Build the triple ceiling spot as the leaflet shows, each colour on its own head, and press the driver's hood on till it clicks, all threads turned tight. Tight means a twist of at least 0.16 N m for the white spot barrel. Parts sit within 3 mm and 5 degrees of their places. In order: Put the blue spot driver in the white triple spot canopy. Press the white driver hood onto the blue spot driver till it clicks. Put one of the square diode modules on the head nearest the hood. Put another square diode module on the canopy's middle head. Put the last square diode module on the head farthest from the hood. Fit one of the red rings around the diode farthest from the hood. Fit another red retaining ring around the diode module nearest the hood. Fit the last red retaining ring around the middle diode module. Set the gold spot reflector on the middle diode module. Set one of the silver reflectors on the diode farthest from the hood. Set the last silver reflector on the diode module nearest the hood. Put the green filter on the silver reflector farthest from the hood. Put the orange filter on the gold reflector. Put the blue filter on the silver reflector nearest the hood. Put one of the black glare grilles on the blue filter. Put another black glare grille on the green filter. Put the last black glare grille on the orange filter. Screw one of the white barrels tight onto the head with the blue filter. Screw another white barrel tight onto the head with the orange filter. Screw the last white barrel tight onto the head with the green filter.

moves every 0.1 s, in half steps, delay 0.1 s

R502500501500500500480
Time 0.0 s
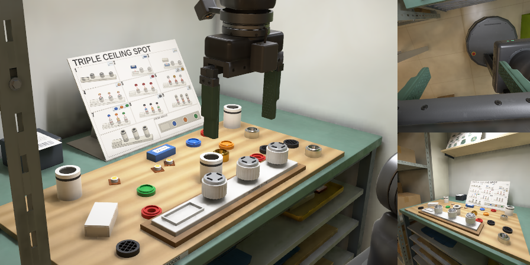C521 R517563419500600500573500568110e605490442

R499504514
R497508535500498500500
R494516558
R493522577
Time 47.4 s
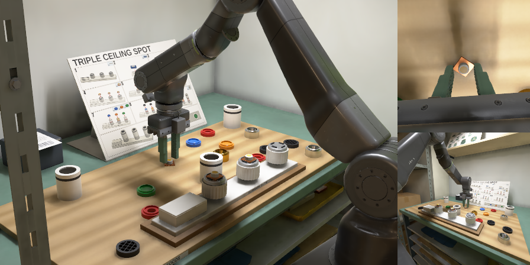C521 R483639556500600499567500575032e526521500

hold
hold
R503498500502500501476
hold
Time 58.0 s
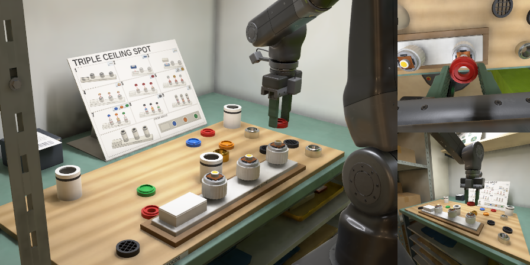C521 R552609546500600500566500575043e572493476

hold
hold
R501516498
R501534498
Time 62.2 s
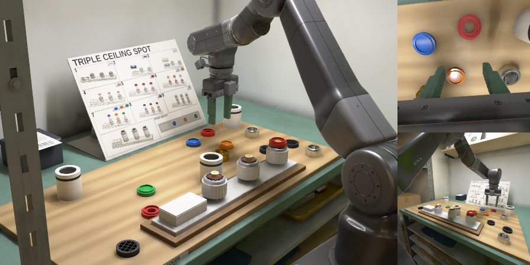C521 R514627603500600499566500575059e542532525

R475522541
R485520524
R493512510
hold
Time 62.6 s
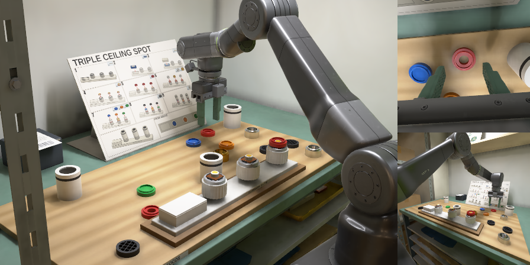C521 R509632611500600499566500575059e539540530

hold
hold
hold
R500512497
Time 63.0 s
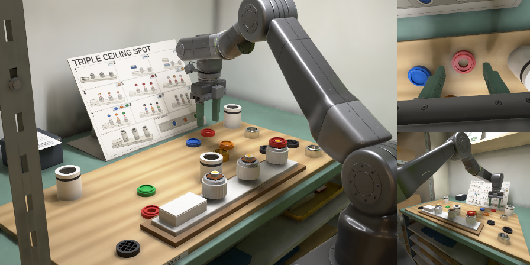C521 R509632611500600500566500575059e539540530

R500526497
R500530497
R502526497
R502520497
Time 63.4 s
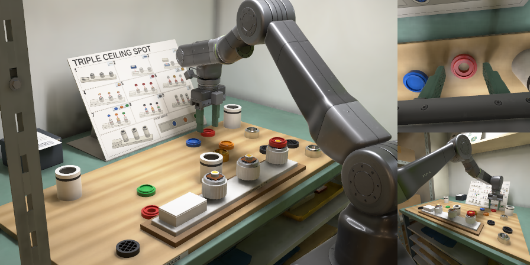C521 R509638611500600500566500575059e538543531

R501512498
R500504497
R500500497
hold
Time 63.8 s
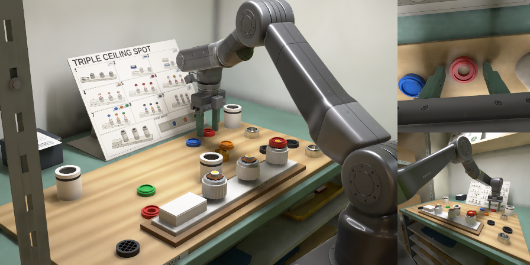C521 R509640611500600500566500575059e538543531

R501498498500500500474
hold
R500500497
R500500497
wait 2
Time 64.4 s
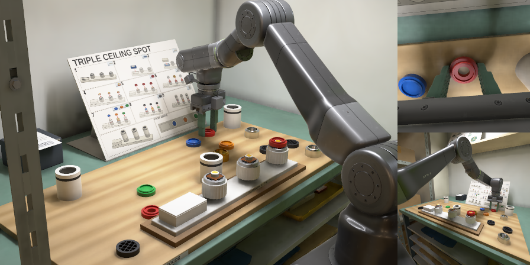C521 R509640611500600500566500575043e538544532

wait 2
R501480488
R501462476
R501452451
R502456424
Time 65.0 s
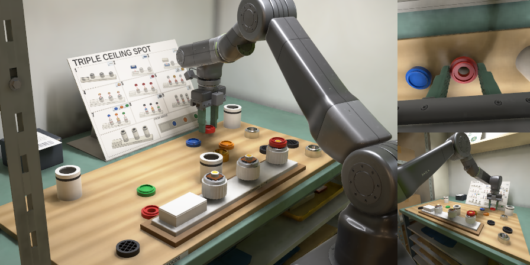C521 R509634606500600500566500575043e539536527

R501460408
R501464401
R502468397
R502472397
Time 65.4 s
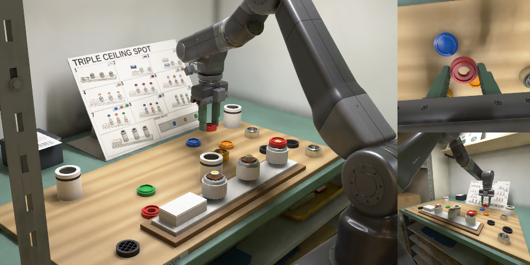C521 R509627585500600500566500575043e542520512

R502474397
R502474397
R502474397
R502474397
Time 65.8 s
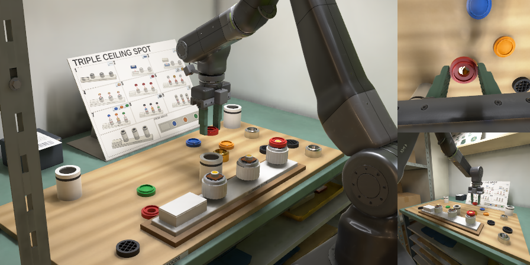C521 R510622566500600500566500575043e545511501

R502474397
R502474397
R502474397
R502474397
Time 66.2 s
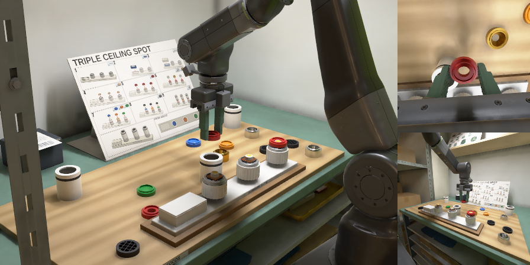C521 R510617543500600500567500575043e550501485

R502474397
R504474398
R504474398
R502476400
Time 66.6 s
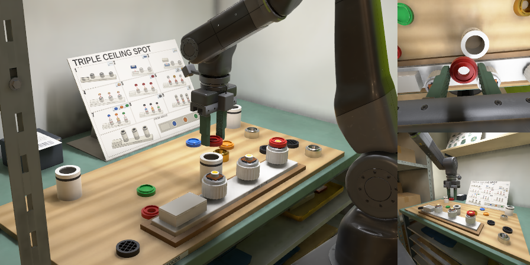C521 R510610518500600500567500575043e561493467

R502480410
R502486424
R502498444
R501506466
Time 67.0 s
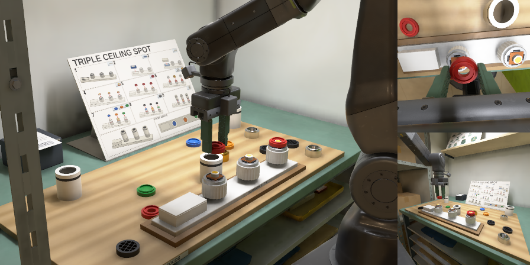C521 R511608502500600500566500575043e568491459

R499506484
R501502496500500500500
hold
hold
